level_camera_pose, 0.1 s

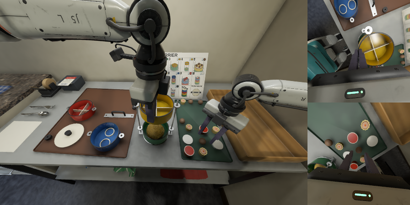R 237 432 219, -10 99 -7, 63 0 -78, 46. L -8 283 211, 0 100 0, 28 0 96, 4. Base. Head 0 45. Camera 503, 0 71 71, 100 0 0
R559608305490599493563500422046 L498571303500600500528500596004 B500500500 E500500

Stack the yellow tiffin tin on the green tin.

L498582303500600501528499596000
